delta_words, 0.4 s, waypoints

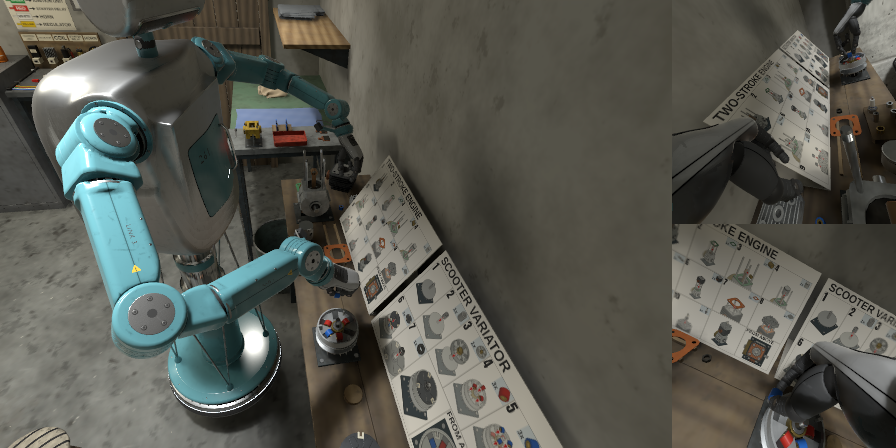R 43 693 533, -10 97 23, 99 9 5, 2, tips 15 35 124, 16 59 125, 7 45 62. L 75 661 1007, -13 98 -17, -76 1 65, 16, tips 15 -25 125, 15 -69 125, 7 -43 74. Base. Camera 836, 4 66 75, 100 -6 0

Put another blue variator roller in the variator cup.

R down 23 near 33 tipnear 3 ccw 5 tipright 5 close 2t501509497i502490497m500499501 L left 4 down 77 away 32 tipaway 2 cw 16 tipright 1 open 1t500500500i500500500m500500500 B500500500
